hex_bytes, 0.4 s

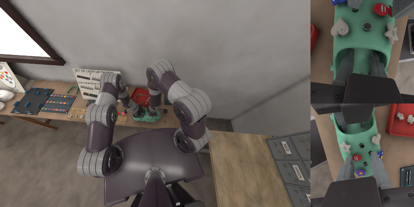R -31 778 348, -15 97 18, 4 -18 98, 34. L -105 849 355, 42 91 -3, -8 0 -100, 30. Base. Head -13 61. Camera 900, 0 87 49, 100 0 0

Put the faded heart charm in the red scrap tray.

88292B7A2A3067E836A4A800800800800800800AD8800800800800800
